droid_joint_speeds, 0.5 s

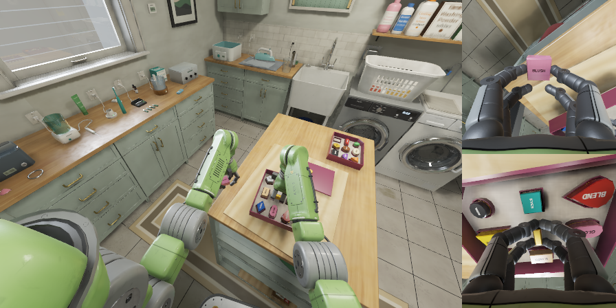R joints -14 8 53 46 128 138 -24, 548 -68 77, 0 0 -100, -97 26 0, 0, tips 19 -6 144, 18 7 144, -18 12 146, -18 -13 146. L joints -4 3 69 33 131 133 -96, 553 176 88, 0 0 -100, 62 -78 0, 34, tips 18 25 147, 18 -26 147, -18 -19 145, -18 19 145. Torso joints 774. Base. Head 15 45. Camera 96 39 746, 69 17 -70, 26 -97 1

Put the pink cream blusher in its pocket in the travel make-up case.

[0.03, -0.27, 0.37, 0.09, -0.34, 0.42, 0.18, 1.00, 0.000, 0.003, -0.002, 0.000, -0.005, -0.004, 0.000, -0.006, -0.004, 0.000, 0.004, -0.004, -0.05, 0.12, -0.06, -0.04, 0.04, -0.01, 0.00, 0.85, 0.000, -0.002, 0.000, 0.000, 0.003, 0.000, 0.000, 0.005, 0.000, 0.000, -0.005, 0.000, 0.000, 0.000, 0.000, 0.000, 0.00, 0.00]
